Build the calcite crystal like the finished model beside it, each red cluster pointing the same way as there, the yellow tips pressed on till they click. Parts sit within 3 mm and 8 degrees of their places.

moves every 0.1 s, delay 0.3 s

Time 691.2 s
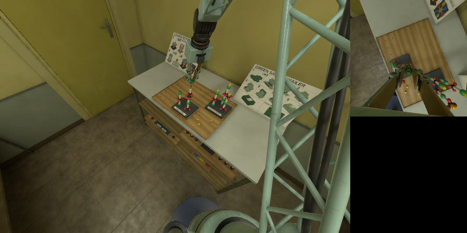C553 R525630421495599514596501527027e539470319

hold
R500505501
R501510501
R501513502
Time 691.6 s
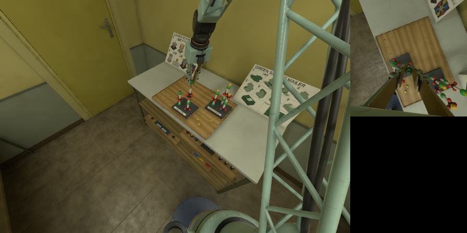C553 R525630421496599513596500527027e539471320

R500513500
R500515500
R500519500
R500516500
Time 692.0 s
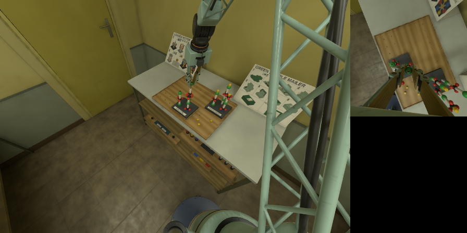C553 R526634422496599513596500527027e538472322

R500510500500500500512
R500503500
hold
hold
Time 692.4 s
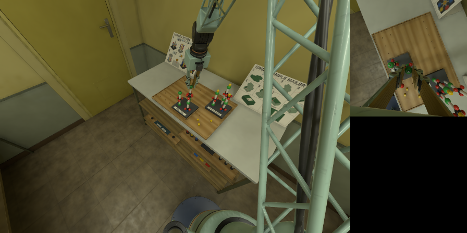C553 R526641421496599513596500527027e538475325

hold
hold
hold
hold
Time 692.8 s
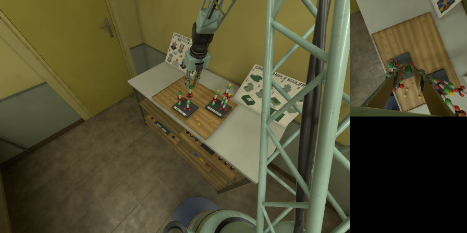C553 R526641421496599513596500527039e538476326

R500489499
R502479494500501500490
R509477477499501500500
R516487460497502499500
R520500449496503499500
R521510447495503499500
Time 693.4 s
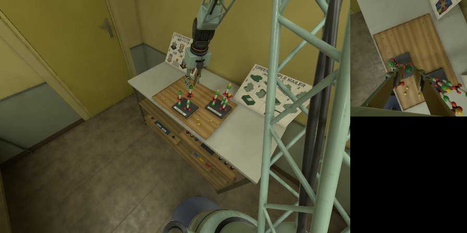C553 R526636420496599514597500526039e538473323

R519523451494503499500
R517533456493503498500
R514543464493504498500
R511550472493504498500
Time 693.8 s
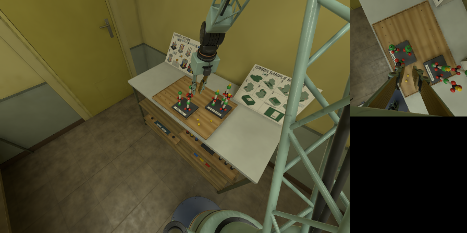C553 R534637400497599511597500523029e542465313

R508553481494503499500
R504553487496502499500
R502545493498501499500
R501535497
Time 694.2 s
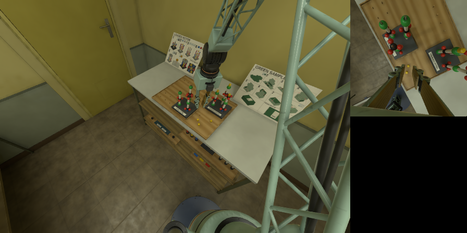C553 R539654386499600503598500517029e544469318

R500522499
R500513500500500500500
R500505500
R500502500
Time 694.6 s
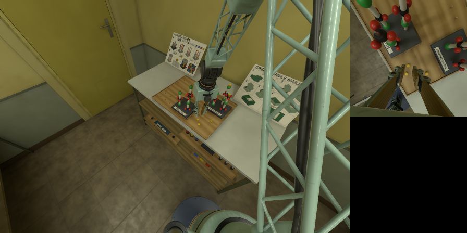C553 R540672384500600500599500516029e543480331

hold
hold
R500511500
R500521499
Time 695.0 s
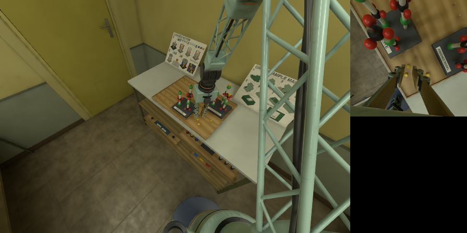C553 R540674384500600500599500516029e543483334

R500529500
R500526500
R500518500
R500510500
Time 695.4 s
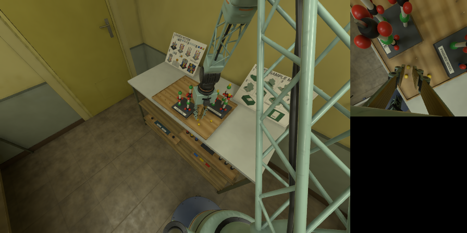C553 R540680383500600500599500516029e543485336

R500503500
hold
hold
R500500500500500500483
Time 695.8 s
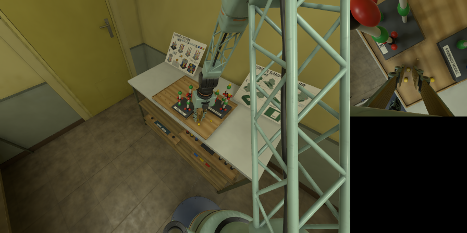C553 R540686384500600500599500516029e543491342

R500500500
hold
hold
hold
hold
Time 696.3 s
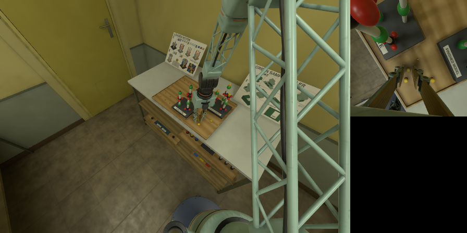C553 R540686384500600500599500516024e543492342

R500498500
R500490500
R500478500
R499463500
R498452502
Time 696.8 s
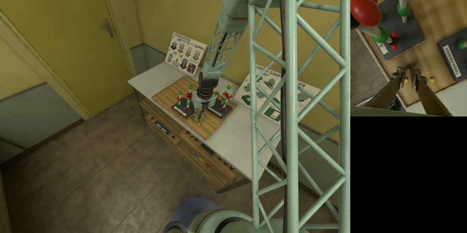C553 R540686383500600500599500516015e543491341

R496446504
R493445507
R489447511
R486448515
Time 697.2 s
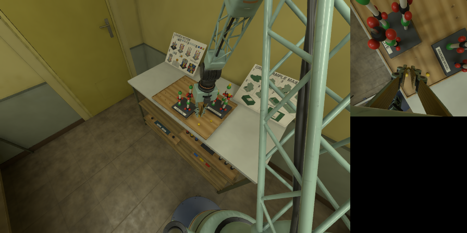C553 R540670384500600501599500516015e543482332

R482452519
R477457524
R471464530
R467472534
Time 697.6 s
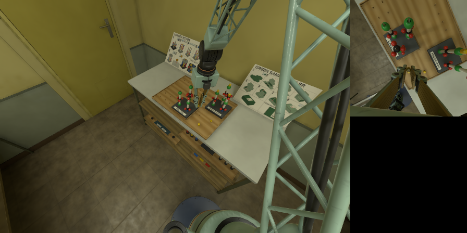C553 R535648389500600500599500516015e541470319

R463480537
R462488539
R462499538
R466507535
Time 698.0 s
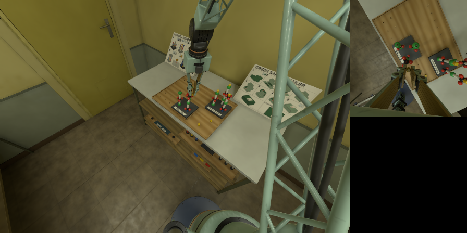C553 R523634400501600499599499516015e536468316

R475517525
R485522515
R494519507
R498512503
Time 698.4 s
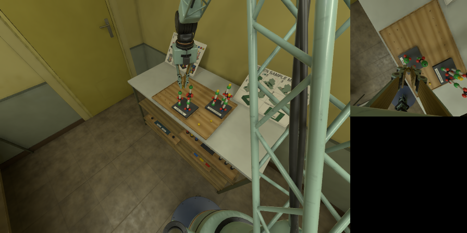C553 R509633415501600498599499516015e528475324

R500505500
hold
hold
hold
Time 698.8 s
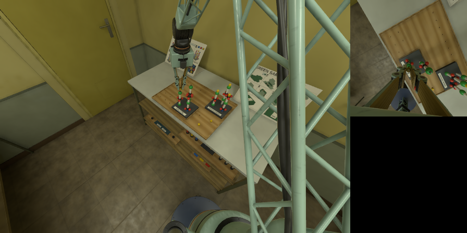C553 R507640418500600500599500516015e526480329

R500504500
R499508500
R499510501
R500509500
R500507500
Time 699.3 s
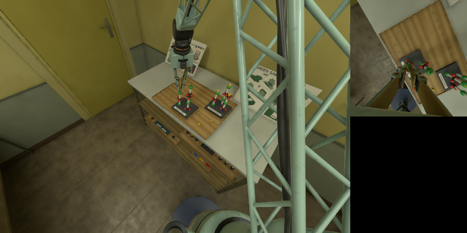C553 R506642417500600500599500516015e526481329

R500505500500500500511
hold
hold
hold
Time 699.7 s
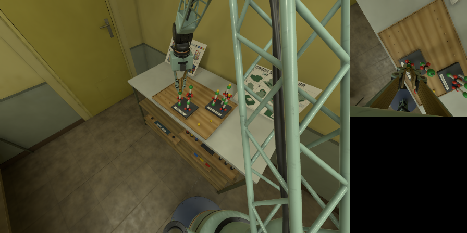C553 R506644418500600500599500516015e525482331

R500499500
R500493500
R500487500500500500474
R500488500
hold
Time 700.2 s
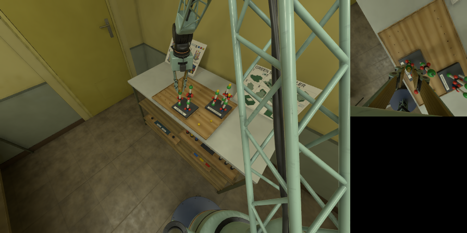C553 R506645418500600500599500516027e525482331

hold
hold
hold
R500501500
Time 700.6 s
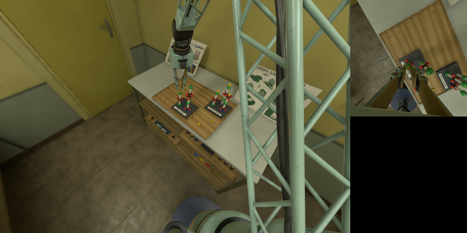C553 R506641418500600500599500516012e526481329

R500504500
R500507500
R500509500
R500508500
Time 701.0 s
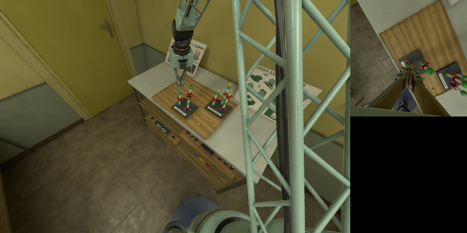C553 R506641418500600500599500516000e526481329

R500510500
R500511500
R500511500
hold
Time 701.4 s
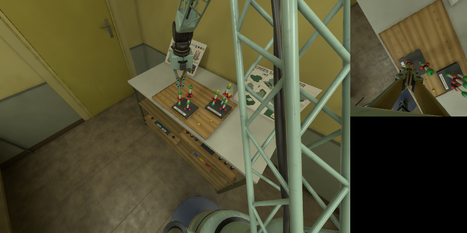C553 R506643418500600500599500516000e525482330

hold
R500501499
R502491497500500500523
R510480487
R519473476
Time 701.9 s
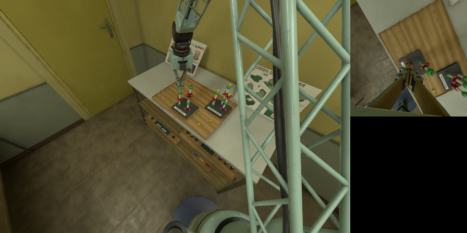C553 R506643418500600500599500516000e525482331

R528481465
R532494460
R533504458
R533508458
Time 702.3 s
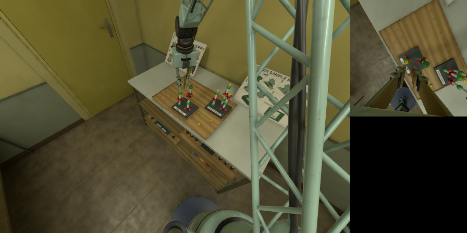C553 R511635411500600501599500516027e528476324

R532513459
R531518461
R529525464
R527532466
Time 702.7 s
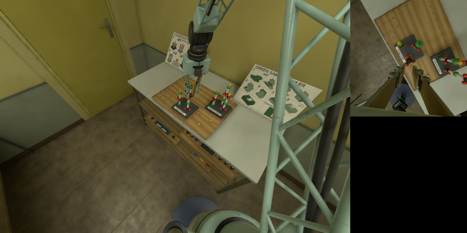C553 R525637394499600501599500516029e536467314

R522540472
R517545478
R512547485
R508545490
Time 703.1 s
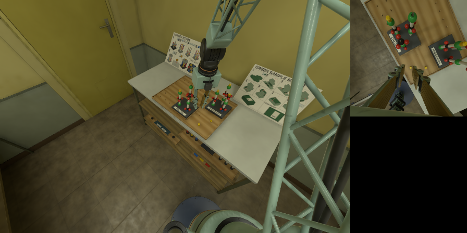C553 R536648379499600501599501516029e542465312

R503537495
R501529498
R500518499
R500511500
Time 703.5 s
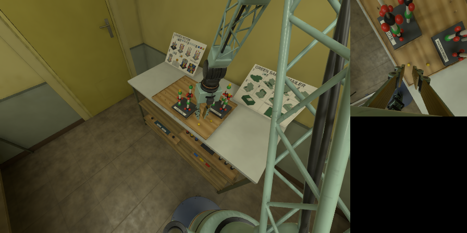C553 R541667373500600500599500516029e544473323

R500504500
hold
hold
R500500500
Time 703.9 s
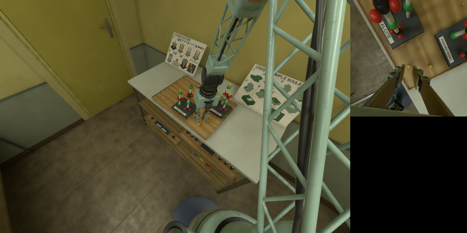C553 R541674373500600500599500516029e543479330

R500502500
R500511500
R500521500
R500527500
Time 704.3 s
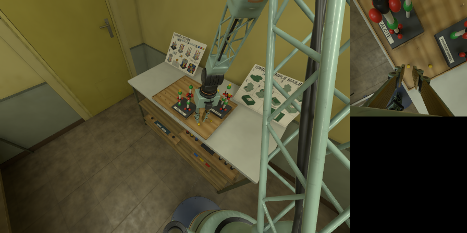C553 R541674373500600500599500516029e543479330

R500526500
R500518500
R500511500
hold
